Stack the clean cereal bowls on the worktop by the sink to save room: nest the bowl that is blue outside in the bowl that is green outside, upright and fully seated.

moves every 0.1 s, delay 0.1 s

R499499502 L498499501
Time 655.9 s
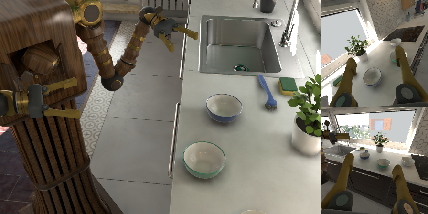C541 R441651431596509525522525406100e336615372 L522651507562509422422507438100e447706529

R499501503 L499502502
R500506503e500512499 L499506503e504506493
R499513503e499519499 L499514503e505513493
R499521502e499526499 L499522503e504521493
R499528503e500533499 L499529502e501526492
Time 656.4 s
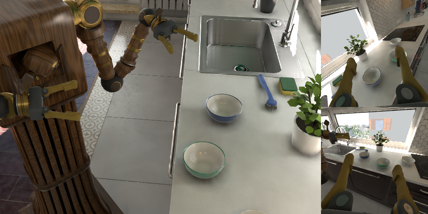C541 R441654431596509525522525406100e336617372 L522654507562509422422507438100e446707529

R499532502e500537499 L499532502e499528491
R499531503e500536499 L499531502e501528492
R499529502e500535499 L499529502e503528492
R500528503e500533499 L499528502e504528493
R500528503e500533499 L499528502e504528493
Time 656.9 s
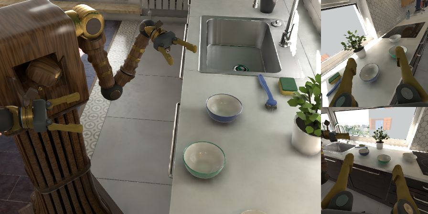C541 R441666431596509525522525406100e336629372 L522666507562509422422507438100e445718529

R500527503e500533500 L499528502e504528494
R499527502e499532500 L499528503e505528494
R499528502e499533500 L499528503e504528494
R499528502e499533499 L499528503e504528494
R499528502e499533499 L499528502e504528493
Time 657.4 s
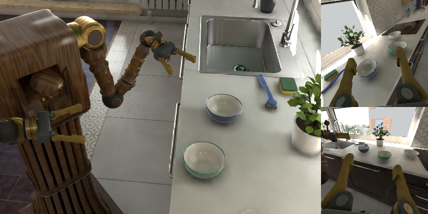C541 R441677431596509525522525406100e336640372 L521677507562509422422507438100e445729529

R499527502e499533500 L499528502e504528494
R499525502e499531500 L500526502e506528495
R499520503e499526500 L500521502e510526497
R499513503e499519500 L499514502e510519497
Re499512500 L499507502
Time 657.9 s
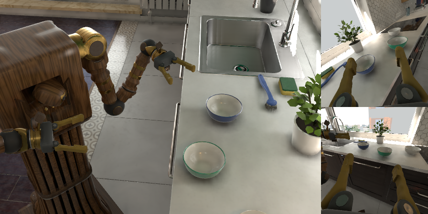C541 R441687431596509525522525406100e336651372 L522687507562509422422506438100e446741529

hold
hold
hold
R500500502
hold
